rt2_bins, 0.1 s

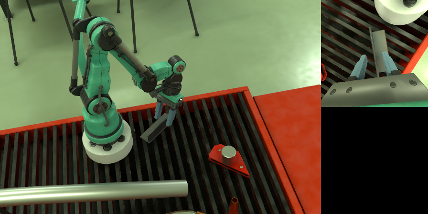R 174 20 49, -31 -25 -92, -63 77 0, 34. Camera 106 -731 973, 5 65 -76, 98 -17 -8

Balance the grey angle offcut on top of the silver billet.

0 127 126 124 128 128 128 140
